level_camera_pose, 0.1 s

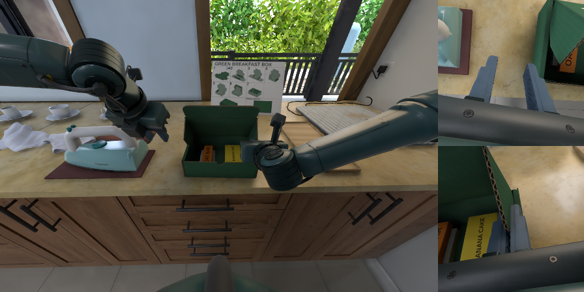R 113 266 387, 0 35 94, 100 -2 1, 2. L -170 216 343, 2 86 51, 99 4 -11, 34. Base. Head 0 36. Camera 1266, 0 59 81, 100 0 0
R528566347500535594600498501002 L457554336502586551599504489034 B500500500 E500500

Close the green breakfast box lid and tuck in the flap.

R528567347500535594600499501000 L456544340503594535592511463060
